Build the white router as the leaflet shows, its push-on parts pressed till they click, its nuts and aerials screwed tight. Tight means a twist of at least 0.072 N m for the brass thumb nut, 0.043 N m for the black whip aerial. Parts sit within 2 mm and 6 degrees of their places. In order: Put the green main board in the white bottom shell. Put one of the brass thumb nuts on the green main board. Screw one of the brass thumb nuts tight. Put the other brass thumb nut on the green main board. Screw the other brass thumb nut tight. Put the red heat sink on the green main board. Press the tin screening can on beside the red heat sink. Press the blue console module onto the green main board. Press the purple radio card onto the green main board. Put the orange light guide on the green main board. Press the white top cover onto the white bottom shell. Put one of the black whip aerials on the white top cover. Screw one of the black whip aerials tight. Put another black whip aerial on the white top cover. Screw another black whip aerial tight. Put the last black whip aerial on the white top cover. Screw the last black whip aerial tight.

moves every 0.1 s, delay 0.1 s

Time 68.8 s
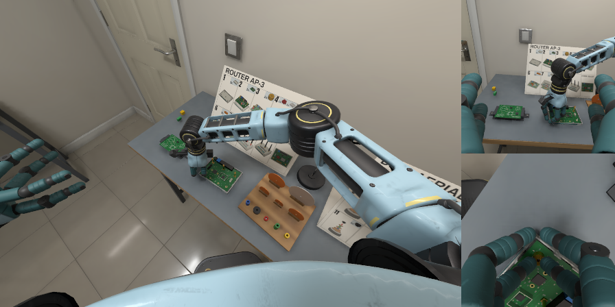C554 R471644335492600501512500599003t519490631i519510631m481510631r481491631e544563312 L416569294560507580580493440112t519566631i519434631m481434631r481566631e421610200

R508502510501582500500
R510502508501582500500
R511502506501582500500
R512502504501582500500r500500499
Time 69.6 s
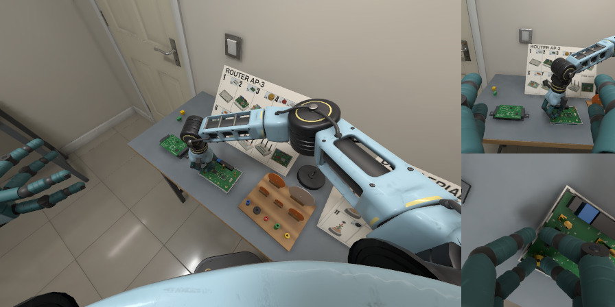C554 R477644338502600508596500473003t519490631i519510631m481510631r481490630e544563312 L416569294560507580580493440112t519566631i519434631m481434631r481566631e421610200

R510502492500582500500m500501501r500500501
R508502490500582500500
R506502489500582499500
R504502488500582499500
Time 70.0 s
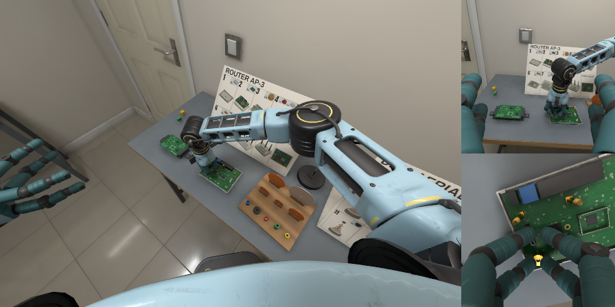C554 R479644336507600503542500409003t519490631i519510631m481510631r481490631e545565311 L416569294560507580580493440112t519566631i519434631m481434631r481566631e421610200

R502502488500582499500
R499502488500582499500
R497502489500582499500
R494502490500582499500
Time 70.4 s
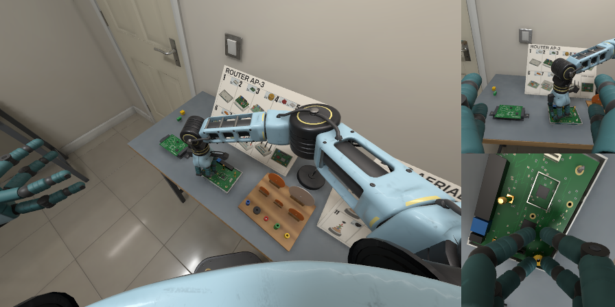C554 R479644332507600497459500409003t519490631i519510631m481510631r481490631e545567311 L416569294560507580580493440112t519566631i519434631m481434631r481566631e421610200

R492502492500581500500r500500501
R492501493499578500500
R494499496499558500500m500499500
R497497498499531500500
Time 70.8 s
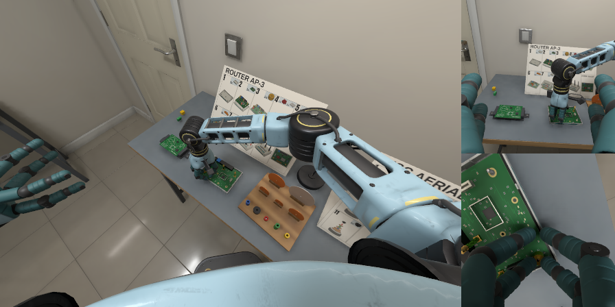C554 R477644330503600492405500470003t519490631i519510631m481510632r481490631e545568311 L416569294560507580580493440112t519566631i519434631m481434631r481566631e421610200

R502496500500492500500
R507497501500459500500
R510498503500436500500
R511498506500426500500
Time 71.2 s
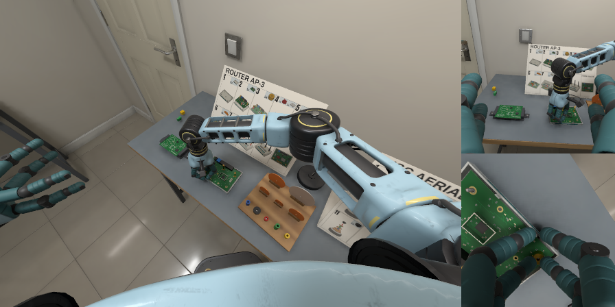C554 R477643330503600492407500463003t519490631i519510631m481509631r481490632e546567311 L416569293560507580580493440112t519566631i519434631m481434631r481566631e421610200

R509499508500422500500
R507499509500420500500
R505499510500419500500r500500499
R503499511500419500500
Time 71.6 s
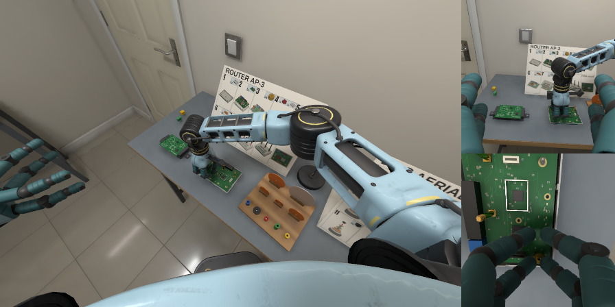C554 R480643332508600497464500407003t519490631i519510631m481509631r481490632e545566311 L416569293560507580580493440112t519566631i519434631m481434631r481566631e421610200

R500500511500419500500
R498500510500420500500
R495499509501420500500
R493499508501420500500
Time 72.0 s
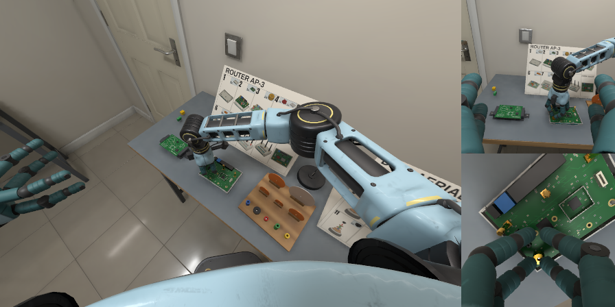C554 R479643336507600503548499412003t519490631i519510631m481509631r481490631e545564311 L416569293560507580580493440112t519566631i519434631m481434631r481566631e421610200

R491499506501419500500
R490499504500419500500
R490499501500420500500
R490500499500420501500
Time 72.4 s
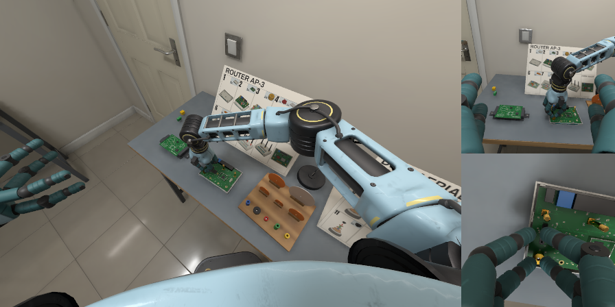C554 R476643338502600508598499479003t519490631i519510631m481509631r481490631e544563311 L416569293560507580580493440112t519566631i519434631m481434631r481566631e421610200

R490500496500420501500
R491500494500419501500
R492499492500419501500
R493499490500419501500
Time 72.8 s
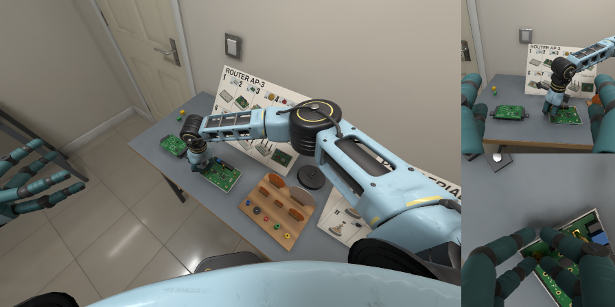C554 R473643337495600506580500560003t519490631i519510631m481509631r481490631e545564311 L416569293560507580580493440112t519566631i519434631m481434631r481566631e421610200

R496499489500420501500
R498499488500420501500
R501499488500420500500
R503500488500419500500
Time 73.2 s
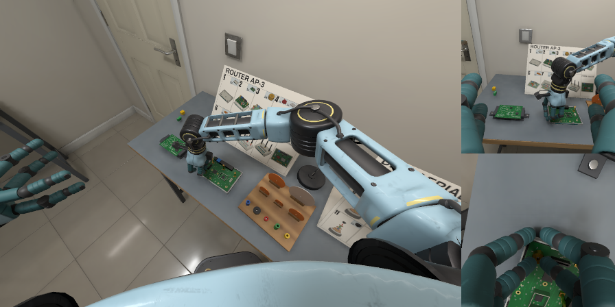C554 R471643334492600500507500600003t519490631i519510631m481509631r481490631e545564311 L416569293560507580580493440112t519566631i519434631m481434631r481566631e421610200

R505501488500419500500
R507502489500423500500
R506503492500443500500
R505504496
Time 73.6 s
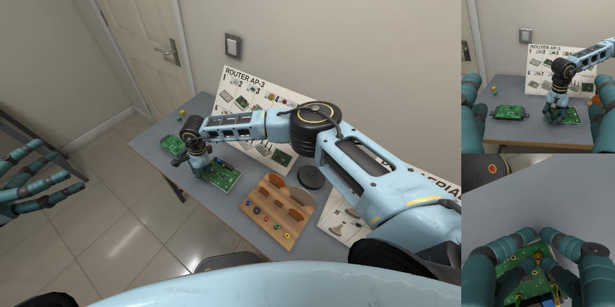C554 R472643331494600495430500571003t519490631i519510631m481509631r481490631e545565311 L416569293560507580580493440112t519566631i519434631m481434631r481566631e421610200

R503504498
Rm500501500
R501503499499499500500m500501500
hold
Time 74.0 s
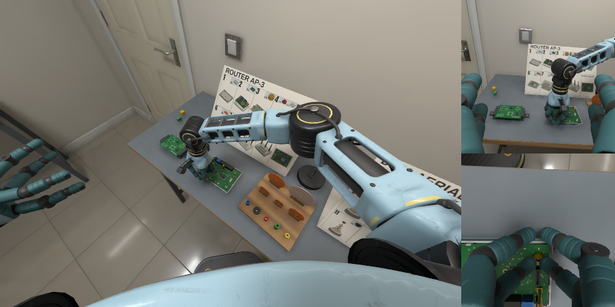C554 R473644330496600494417500556003t519490631i519510631m481509631r481490631e545565311 L416569293560507580580493440112t519566631i519434631m481434631r481566631e421610200

Rm500501500r500500501
hold
R501502499500504500500
R498502501500524501500m500501501
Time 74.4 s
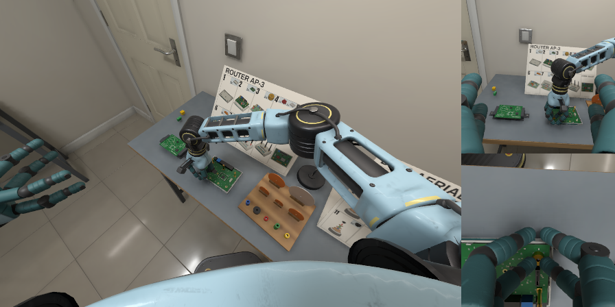C554 R473644330496600493417500556003t519490631i519510631m481509630r481491631e544565311 L416569294560507580580493440112t519566631i519434631m481434631r481566631e421610200

R496502504500547501500m500501501r500499501
R495502507500567501500e500498500
R496503509500576500500e498497500
R498502511500580500500
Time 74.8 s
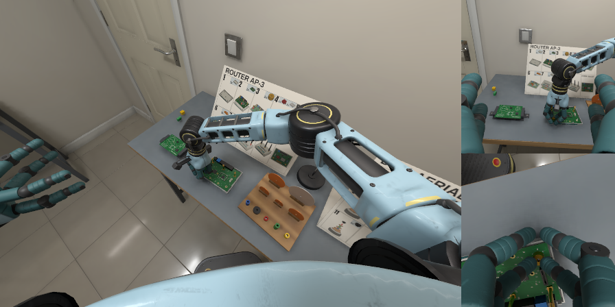C554 R471644332493600496451500587003t519490631i519510631m481510631r481491631e544565311 L416570294560507580580493440112t519566631i519434631m481434631r481566631e421609200

R500502512500581501500
R503502512500582501500m500501501r500498501
R505502511501582501500
R508502510501582501500
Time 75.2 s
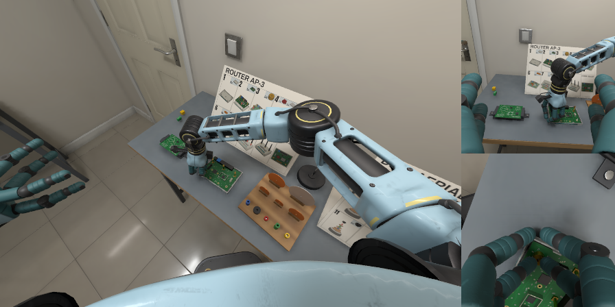C554 R471644335493600502533500594003t519490631i519510631m481510631r481491631e544564312 L416569294560507580580493440112t519566631i519434631m481434631r481566631e421610200

R509502508501582501500
R511502506501582501500
R512502504501582500500
R513502502501582500500
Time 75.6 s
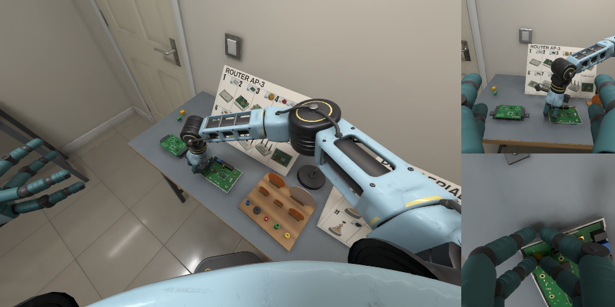C554 R474644338497600507593500536003t519490631i519510631m481510631r481491631e544563312 L416569294560507580580493440112t519566631i519434631m481434631r481566631e421610200

R513502499501582500500r500498501
R513502497500582500500m500501500
R512502494500582500500
R510502492500582499500
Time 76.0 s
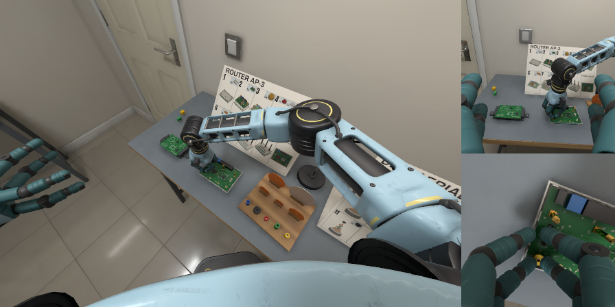C554 R477644338503600507588500453003t519490631i519510631m481510631r481490631e545564312 L416569294560507580580493440112t519566631i519434631m481434631r481566631e421610200

R509502490500582499500
R506502489500582499500
R504502488500582499500
R501502488500582499500
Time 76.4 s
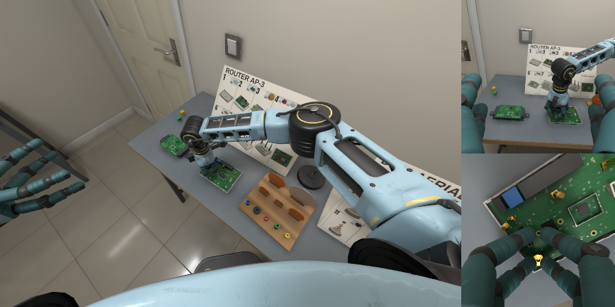C554 R480644335508600502522500402003t519490631i519510631m481510631r481490631e545565311 L416569294560507580580493440112t519566631i519434631m481434631r481566631e421609200

R499502488500582499500
R497502489500582499500
R495502490500582499500
R493502491500582500500
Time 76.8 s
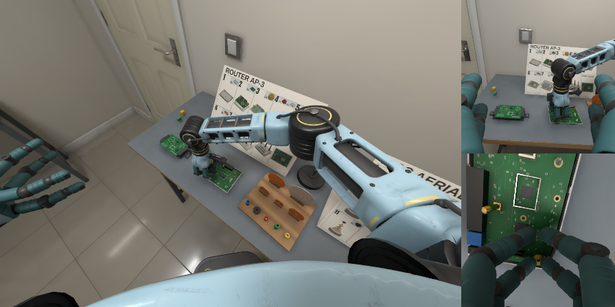C554 R479644331507600495440500420003t519490631i519510631m481510631r481490631e545567311 L416569294560507580580493440112t519566631i519434631m481434631r481566631e421610200

R492501493500578500500
R494499496499558500500m500500501
R497496498499531500500
R502496500499492500500r500499500
